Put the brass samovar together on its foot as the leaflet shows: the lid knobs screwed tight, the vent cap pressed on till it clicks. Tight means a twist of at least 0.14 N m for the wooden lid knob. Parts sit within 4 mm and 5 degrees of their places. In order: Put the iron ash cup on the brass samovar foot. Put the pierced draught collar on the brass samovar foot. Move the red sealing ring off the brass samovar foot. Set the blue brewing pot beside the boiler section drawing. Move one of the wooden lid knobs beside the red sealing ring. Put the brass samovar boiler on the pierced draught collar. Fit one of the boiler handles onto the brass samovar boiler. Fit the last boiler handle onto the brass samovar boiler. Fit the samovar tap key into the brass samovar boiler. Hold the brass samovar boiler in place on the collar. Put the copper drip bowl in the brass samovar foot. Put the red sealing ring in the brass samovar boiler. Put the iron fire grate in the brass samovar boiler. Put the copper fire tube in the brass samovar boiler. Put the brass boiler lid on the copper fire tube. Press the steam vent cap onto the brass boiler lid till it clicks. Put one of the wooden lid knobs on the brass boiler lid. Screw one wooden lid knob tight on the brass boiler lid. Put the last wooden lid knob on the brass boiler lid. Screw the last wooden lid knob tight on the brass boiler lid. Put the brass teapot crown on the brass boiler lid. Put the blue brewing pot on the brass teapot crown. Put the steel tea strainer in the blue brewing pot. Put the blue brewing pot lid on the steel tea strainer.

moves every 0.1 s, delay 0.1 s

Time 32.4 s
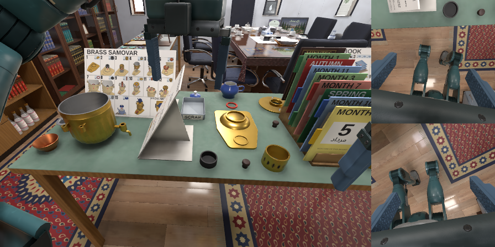C538 R565553277500600500595500469110e627521241 L499534324500600500595500470110e432511317 E519537

hold
E490504
E467514
E442525
E429531
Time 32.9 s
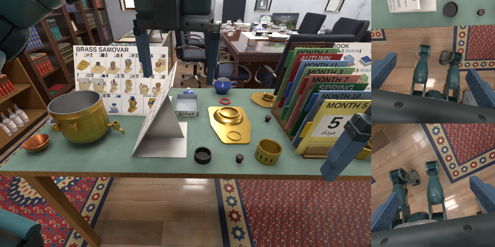C539 R562552282500600500597500476110e625521250 L492534324500600500597500477110e426510312 E515538

E438527
hold
hold
hold
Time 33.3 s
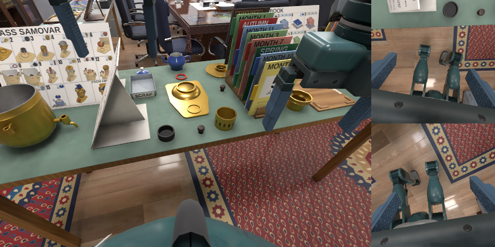C545 R546550296500600500600500500110e616518281 L469531319500600500600500501110e407508292 E500545

hold
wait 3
R497505502500499500500
R492512504500497500494
R486522508500495500500
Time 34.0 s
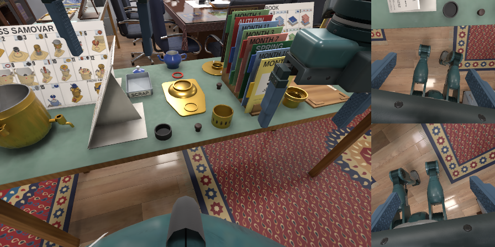C546 R546550296500600500600500501110e615519282 L468531319500600500600500502110e407508292 E500545

R480530511500493500492
R475538514500491500500
R473542515500490500495e480514523
R472543516501489500500
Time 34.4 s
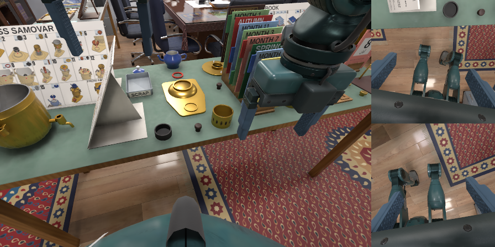C546 R538563300500600500599500511099e610523289 L468531319500600500600500502110e407508292 E500545

R472542516501489500494
R472542516500490500500
R472543515500490500496
R474540514501490501500
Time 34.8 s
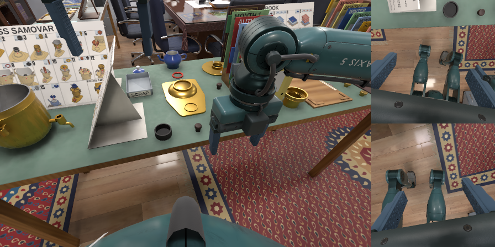C546 R526581307501600499596500527088e599531299 L468531319500600500600500502110e407508292 E500545

R477535513501491501500
R484525510501494500500
R490515506501496500500
R495507503
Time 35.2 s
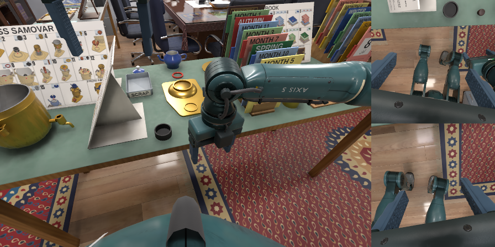C546 R515596312501600500592500539084e589539305 L468531319500600500600500502110e407508292 E500545

R498502501500500500503
hold
R500500500500500500495
hold
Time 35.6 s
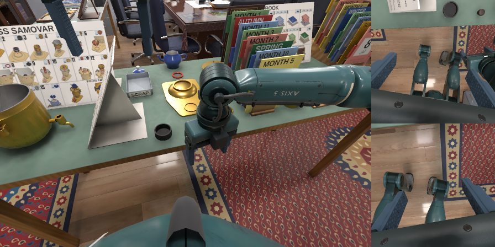C546 R514597312501600500592500540087e589540305 L468531319500600500600500502110e407508292 E500545

hold
hold
R500498500e500495500 L500499500
R500494500e500491500 L500494500
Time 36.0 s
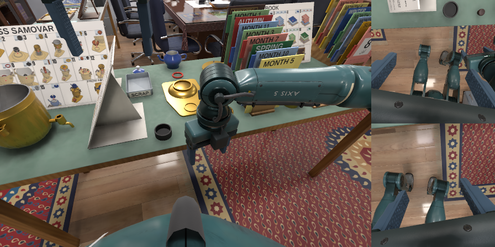C546 R514598312500600500592500540082e589540305 L468531319500600500600500502110e407508292 E500545

R500488500e501486499 L500488500e500489500
R500483500e501482499 L500483500e500484500
R501477500e501478499 L500477500e501479500
R500473500e501476499 L500473500e502476500
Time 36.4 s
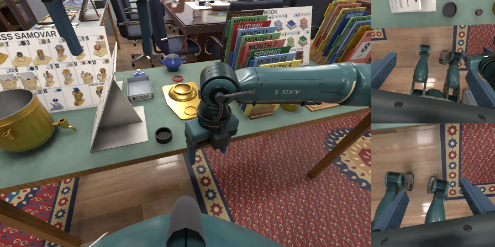C546 R515597312500600500592500540082e589540305 L468531319500600500600500502110e407509292 E500545

R500474500e501477500 L500474500e502476500
R500477501e500478500 L500477500e500477500
R500478500e501478500 L500478500e500477500
R500478500e501477500 L500478500e500478500
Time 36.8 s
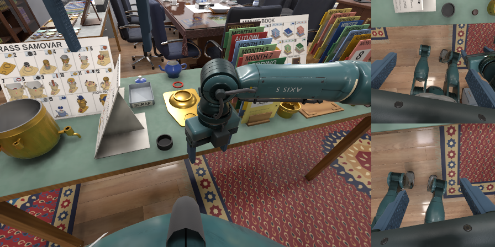C546 R515596312500600500592500540082e589539305 L468529319500600500600500502110e407508292 E500545

R500478500e501478500 L500478500e500478500
R500479500e500478500 L500479500e500478500
R500479500e500478500 L500479500e500478500
R500478500e500478500 L500478500e500478500
